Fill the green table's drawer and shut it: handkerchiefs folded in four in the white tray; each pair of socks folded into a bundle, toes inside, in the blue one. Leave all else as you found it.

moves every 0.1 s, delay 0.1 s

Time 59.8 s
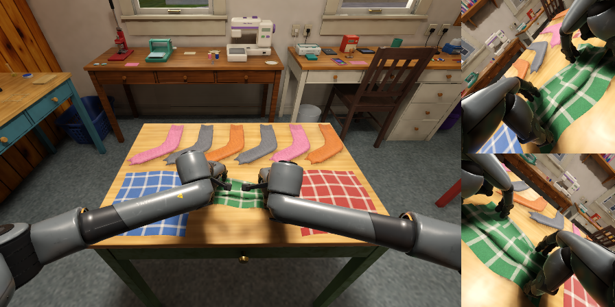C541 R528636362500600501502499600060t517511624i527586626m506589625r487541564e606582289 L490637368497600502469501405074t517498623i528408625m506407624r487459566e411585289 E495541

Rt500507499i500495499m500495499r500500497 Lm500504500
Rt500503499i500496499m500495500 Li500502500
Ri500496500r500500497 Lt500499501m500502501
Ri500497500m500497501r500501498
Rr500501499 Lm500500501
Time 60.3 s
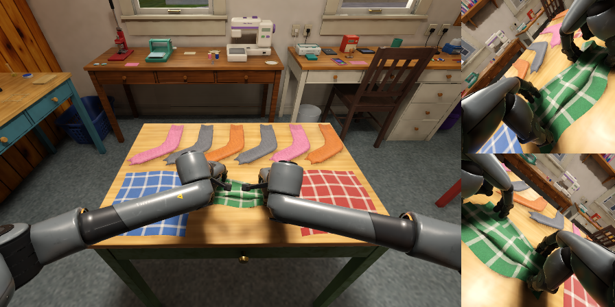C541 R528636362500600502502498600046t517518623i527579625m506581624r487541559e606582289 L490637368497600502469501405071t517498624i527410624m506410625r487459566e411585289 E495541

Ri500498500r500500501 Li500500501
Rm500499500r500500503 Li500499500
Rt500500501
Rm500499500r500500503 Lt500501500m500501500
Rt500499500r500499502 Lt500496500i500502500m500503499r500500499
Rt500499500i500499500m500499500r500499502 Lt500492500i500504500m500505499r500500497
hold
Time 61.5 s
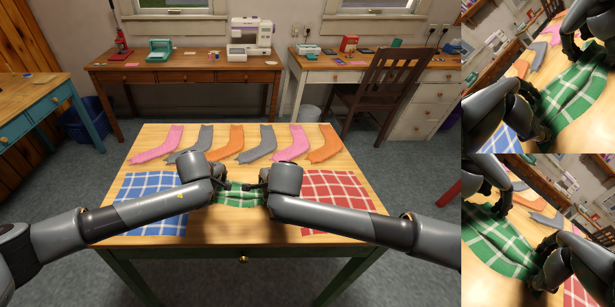C541 R528636362500600502502498600044t517518623i526578625m506580625r487540565e606582289 L490637368497600501469500405062t516493624i527414624m506416624r487459561e411585289 E495541

Lr500500501
R501502500t500495500i500503500m500503500r500500501 L499502500t500501500i500500501m500498501r500501502
R501501500t500488500i501510500m500509500 L499501500t500504500i500496501m500494501r500501504
Rt500483500i501514500m500513500r500500502 Lt500506500i501494500m500492500r500501505
Rt500485500i501513500m500511500 Lt500506500i501494500m500492500
Rt500489500i501509500m500509500 Li500495500m500494500r500500502
Rt500496500i500503500 Li500497500m500496500
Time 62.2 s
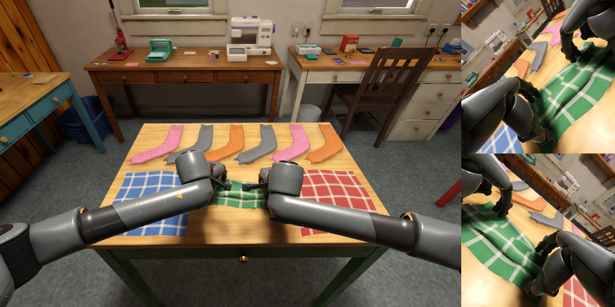C541 R529636362500600501502499600071t517503623i528591625m506591624r487540567e606582288 L490637368497600501469500405073t516498624i528408625m506409625r487460566e411585289 E495541

Rt500499500m500504500
Rt500502500m500501500 Lt501498500m500502500
Rt500508501i500498500m500496500r500500499 Lt501492500i500503500m500505500r500500498
Rt500513501i500495501m500492500r500500497 Lt501486501i500507501m500508500r500500497
Rt500514501i500494501m500492500 Lt500487500i500507500m500508499
Rt500508500i500496500r500500497 Lt500492500m500506500r500500497
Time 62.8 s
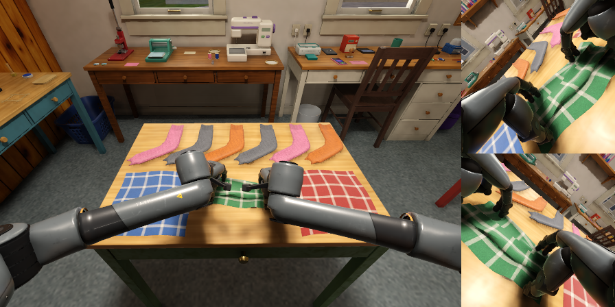C541 R529636362500600502502498600071t517505624i528592625m506592624r487540566e606582288 L490637368497600501469500405068t517494624i528408625m506410624r487460565e411585289 E495541

Rt500503500r500500497 Lt500498499r500500497
R500501501t500500499i500499499m500499500r500500497 Lt500499499i500504499m500503500r500500497
Rm500499500r500500497 Lr500500497
Ri500499500m500498500r500501498 Lm500503500r500499498
Ri500498500m500497500r500501500 Li500503500m500503500r500499500
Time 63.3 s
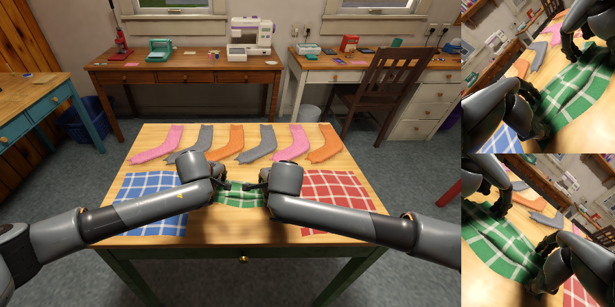C541 R529636362500600501502499600060t517510624i527587625m506587624r487540561e606582288 L490637368497600501469500405054t517487623i527415624m506418624r487460560e411585289 E495541

Rr500500502 Lr500499502
Rr500500503 Lr500500503
Ri500499500
Ri500499500r500500502 Lr500501502
R500501498 L500501498500499500500r500500502
R500501496 L500502495r500500502
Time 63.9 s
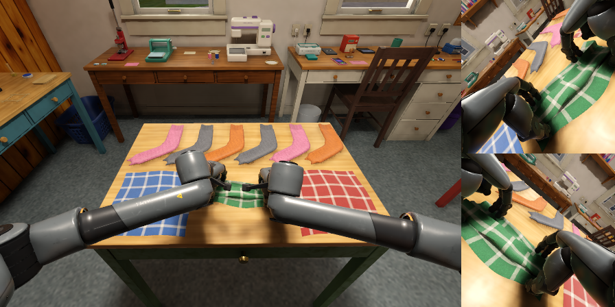C541 R529636362500600502502498600058t517511623i527586625m506584624r487541564e606582288 L490637368497600501469500405052t517486623i527416624m506420624r487460563e411585289 E495541

R500501493500499500500i500499500m500499500r500500501 L500502492e496499498
R500501492e504496498 L500502490500499500500i500502500
R501501492500499500500 L500502490m500501500
R501501491500499500500 L500502489499499500500
R500501490 L500502488r500500501
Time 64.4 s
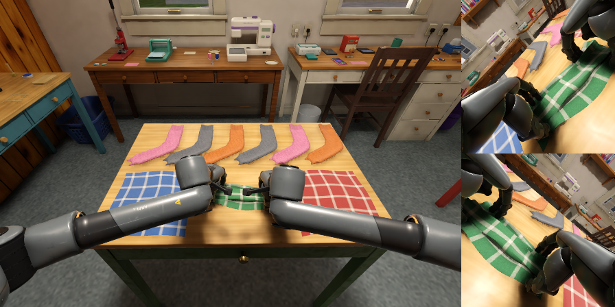C541 R529636358500600502501498600056t517511623i527585625m506584624r487541565e608581287 L490637364497600502471501404049t516485623i527418624m506420624r487459565e409585288 E495541

R500501489500499500500i500499500m500499500r500499501 L500502487500499500500
R501501489500498500500 L500502486500498500500
R501501488 L501502485
R501501488499498500500t500500501 L501502485
R500501487 L500502485500499501500
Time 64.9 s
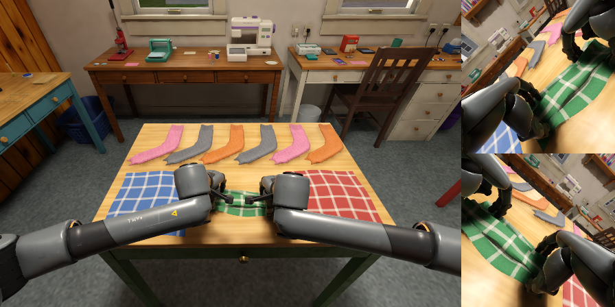C541 R529636352500600502499498600056t517511623i527584625m506583624r487540566e611581283 L490637357497600501473501404049t516485623i527418624m506421624r487459566e406587284 E495541

R500501487500499500500 L500503484500498500500
R500502486500498500500t500500499 L500503483499498500500
R501502486 L500503483499498500500
R501502486500498500500i500499500m500499500 L501503483i500502500
R501501486t500499500 L500502483499499501500e496501496
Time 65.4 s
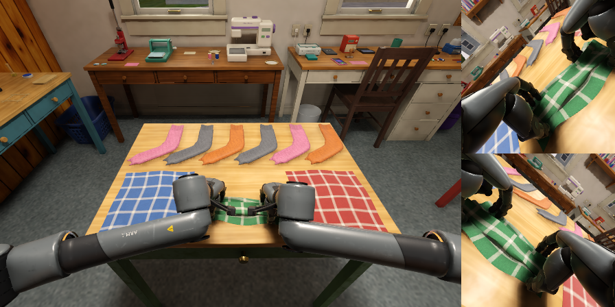C541 R529636345499600501496499600054t517513623i527584625m506583624r487540566e614580280 L490637349497600501477501403049t516484623i527417624m506421624r487459566e404589281 E495541

R500501486498498499500 L500502483498498501500e497500498
R500500486496498499500 L500502483497498501500
R501500486496498500500 L501501483496498501500
R501500487496499500500t500497500i500501500m500502500r500500501e504493498 L501501483495498501500t500503500i500500501m500497500r500501501
R500499487495499499500t500491500i501507500m500509500 L501501483495498501500t500509500i501494500m500491500
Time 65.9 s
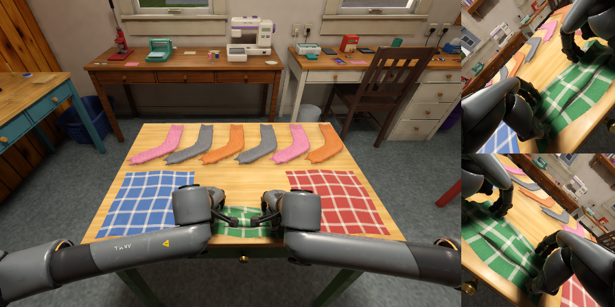C541 R530635337500600498492502600055t517512623i527584625m506583624r487540566e616578278 L490637340496600498480497402050t517486623i527418624m506421624r487459566e403589280 E495541

R500499487495498499500t500489500i501511500m500513500 L500501484495499501500t500513500i501488500m500486500r500500501
R500500487495498500500i501511500m500513500 L500502484494499501500i501488499
R500500487496498500500m500509500 L501502484494498501500i501492500
R500500488496498500500 L502502484495499502500
R500500488495499500500i500498500m500500501 L501502485495499502500m500500501
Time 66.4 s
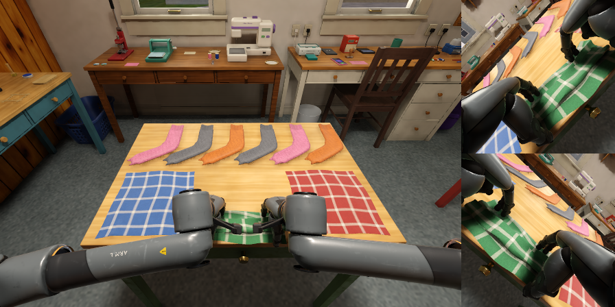C541 R530634330501600491489509599080t517501623i528597625m506599624r487540566e617576277 L491636332495599490483490402079t517499623i528402624m506406624r487460567e403591279 E495541

R500500489495499499500i500496500m500497501 L500502485495499501500i500503501m500501501
R500501489496499499500m500495501 L500502485495498501500i500505501
R500502489497498500500m500494500 L500503486i499505501m500503501
R498502488498497500500m500494500e500513490 L500503486497499500500i499506501
R498502488498498500500m500495500e492543473 L500504487497499500500i499506501
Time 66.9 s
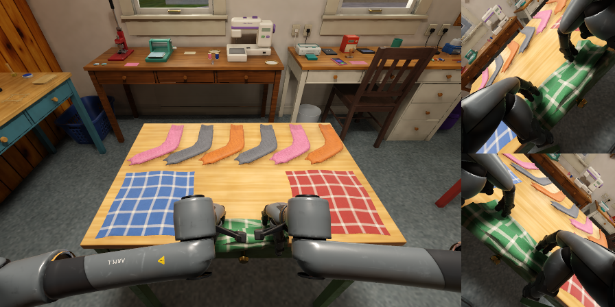C541 R530634325502599486487514598078t517501623i528593625m506597624r487540566e618575276 L491635325494599486486485402079t517499623i528402624m506406624r487460567e404592278 E495541

R501502490m500496501e485558460 L500504487i499506501
R504502491m500497501e482552459 L500504488498499501500i499506500
R503503492499500499500e480542465 L500504489
R502503493e478535469 L500504490497499501500i500505500
R502503495e482525477 L500504493
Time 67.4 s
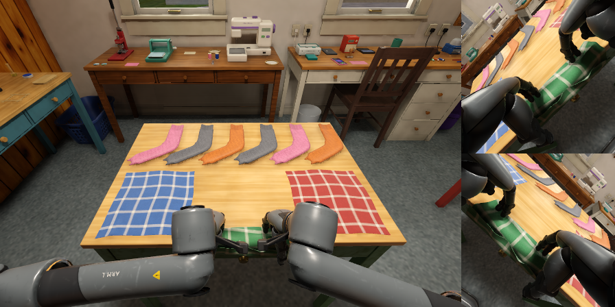C541 R530633319502599485485515598076t517501623i528593625m506592624r487540566e609601255 L491635319495599485488485402075t517499623i528409625m506407625r487460567e403593276 E495541

Re491512488 L500504496498500500500
R501503499 Li500501500
hold
Rm500500501
L500504498
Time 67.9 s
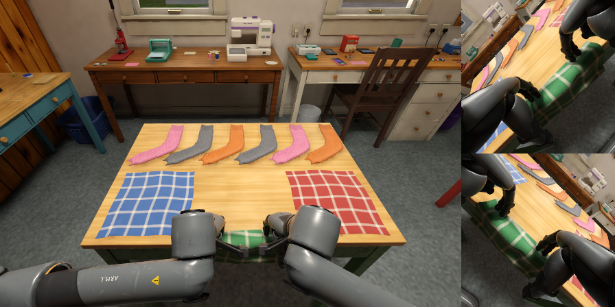C541 R530634318502599485485515598075t517501623i528593625m506592624r487540566e607604252 L491635318495599485488485402075t517499623i528409625m506407625r487460567e403593276 E495541

Ri500499500 Li500500501
hold
Li500499500
hold
Rm500501500
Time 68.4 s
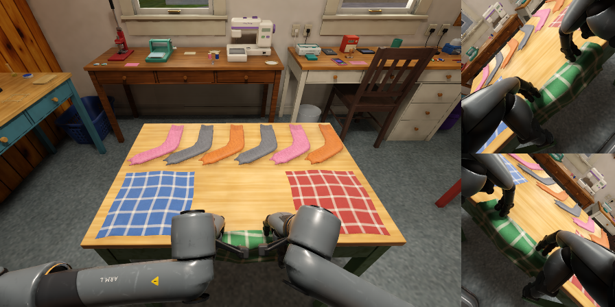C541 R530634318502599485485515598075t517501623i528593625m506592625r487540566e607604252 L491635318495599485488485402075t517499623i528408625m506407625r487460567e403593276 E495541

hold
Li500499500
hold
hold
Li500499500
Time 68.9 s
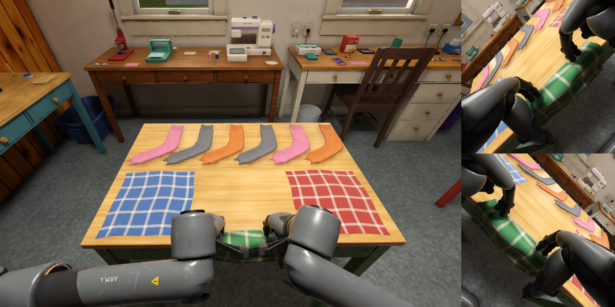C541 R530634318502599485485515598075t517501623i528593625m506593624r487540566e607604252 L491635318495599485488485402075t517499623i528408625m506407625r487460567e403593276 E495541

hold
Ri500501500 Li500498500
hold
R501503502 L500504501
R501503505 L500504504
R501502508 L500503507
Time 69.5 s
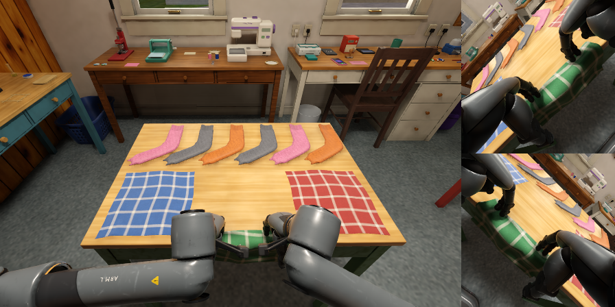C541 R530634319502599485485515598075t517501623i528593625m506592624r487540566e607604253 L491635318495599485488484402075t517499623i528408625m506408625r487460567e403593276 E495541

R501502510m500502501 L500503509m500499500
R500502511 L499503511m500498500
R500502512m500503501 L499503511i500497500
R500502513 L499503512m500497500e502496507
R500503513m500504500 L500503514
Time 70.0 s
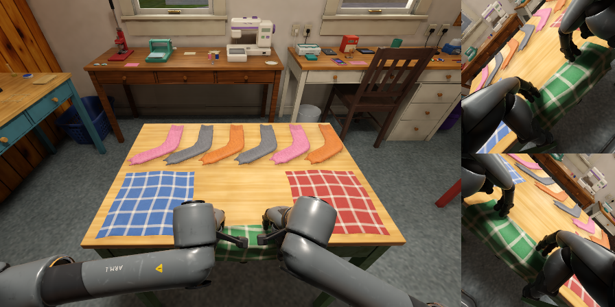C541 R530633323502599485485515598075t517501623i528593625m506591625r487540566e606604256 L491635322495599484488484402075t517499623i528408625m506408625r487460567e403593277 E495541

R501503514 L499503515m500498499
R501502515m500505500 L499503514
R500502516 L499504515i500498499
R500503516 L500504516m500501500
R501503516 L500503516
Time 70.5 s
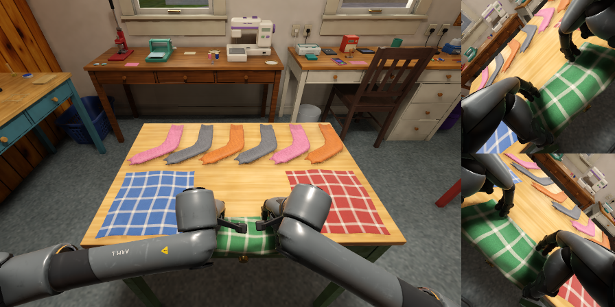C541 R530633331503599485485515598076t517501623i528593625m506593625r487540566e603605262 L491635330495599484488484402076t517499623i528408625m506406624r487460567e405591281 E495541

R501503517 L499503516i500496500
R500502517i500499500m500504500 L499503517m500500501
R500502517 L499503517
R500503517 L499503517
R500503517 L499503517
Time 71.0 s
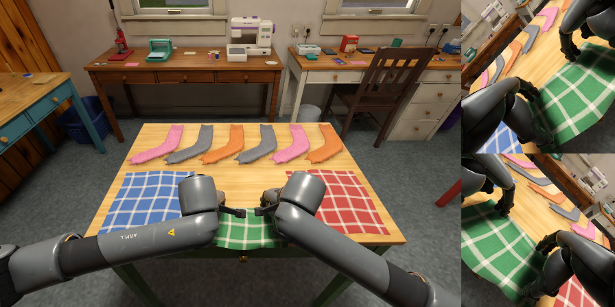C541 R530633338503599485485516598076t517501623i528592625m506594624r487540566e602605266 L491635338495599484488484402076t517499623i528407625m506407625r487460567e407590283 E495541

R500502517m500503501 L500503517
R500502517i500501500 L500503517
R501503517 L500503516m500499500
R501503517 L499503516e505495507
R500503516m500503500 L499503516e505494507
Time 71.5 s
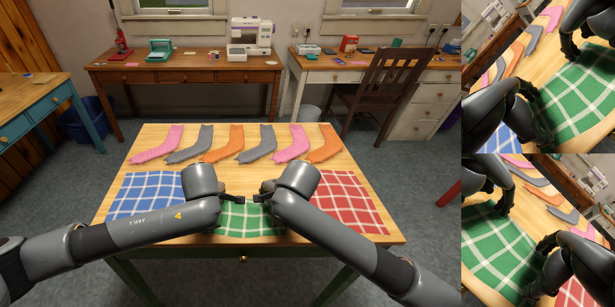C541 R530633347503599485485515598076t517501623i528593625m506593625r487540566e599604272 L491635347495599484488484402076t517499623i528407625m506407625r487460567e410588287 E495541

R500503516499500501500 L500503516
R500503515 L500503515
R501503515 L500503514
R500503514 L499503514
R500503513m500503501 L499503513i500499499
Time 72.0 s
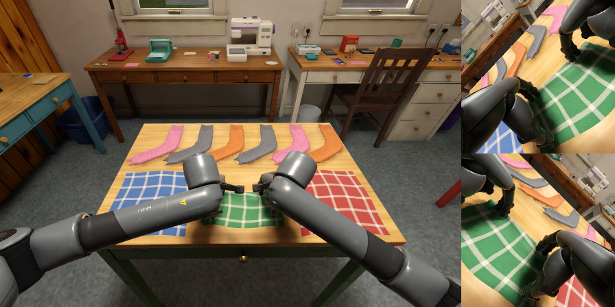C541 R530633355502599485484516598076t517501623i528593625m506593624r487540566e596604276 L491635354495599484488484402076t517499623i528407625m506407625r487460567e412587289 E495541

R500503513 L500503512m500499499
R501503512 L500503512
R501503511 L500502511
R500503510 L500502510m500499500
R500500507 L500499508i500498500
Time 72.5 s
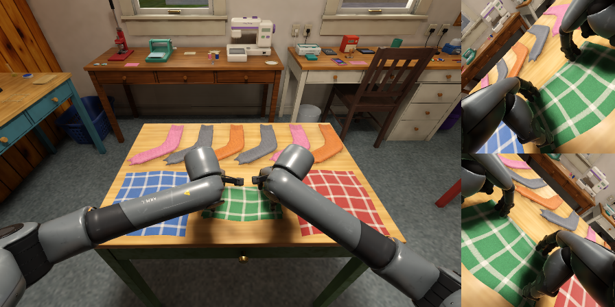C541 R530633360502599485484515598076t517501623i528593625m506593625r487540566e594603280 L491635359495599484488483402076t517499623i528407624m506406624r487460567e414586291 E495541

R500494504 L500493504m500500501
R500486502m500503500 L500485502
R500480501m500500499 L500480500i500501501
R502479500m500498499 L498479499m500501500
R505480501m500497500 L495480499
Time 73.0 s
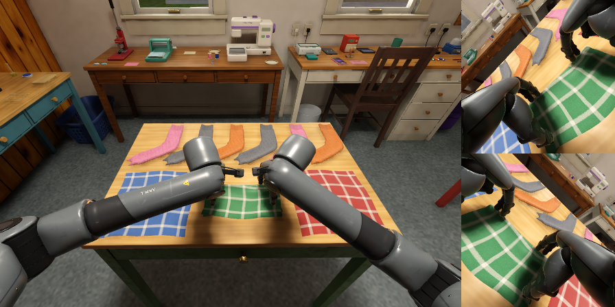C541 R530626361502599484485516597077t517501623i528593625m506595625r487540566e594601282 L490628360495598483488483402077t517499623i528406625m506406625r487460567e414583292 E495541

R510481501m500498500 L490481499i500501500
R516482502 L484482499e486490497
R521484502 L479485498e483490495
R525487502 L475487497
R527490502e515492493 L474490497
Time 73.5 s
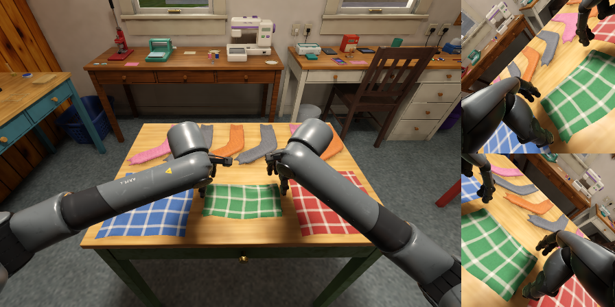C541 R538618361502599484485516597076t517501623i528593625m506593625r487540566e597598282 L483620359495598483488483402076t517499623i528407625m506407625r487460567e408579291 E495541

R525493502e514492493 L476493498
R519496501 L481496498
R510498501 L490498499
hold
hold
